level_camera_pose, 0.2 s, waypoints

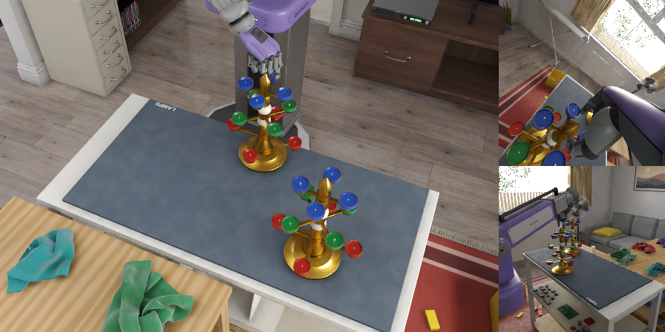R 46 827 1040, 0 100 0, 88 0 -48, 27, tips 15 15 122, 16 79 123, 6 36 87, -9 31 78, -18 32 70. Base. Camera 1163, 0 76 65, 100 0 0
R512707510500600500588500452027t500500500i500500500m500500500r500500500l500500500 B500500500

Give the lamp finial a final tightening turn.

R511713510500600500587500452018t500506500i499495500r500500499
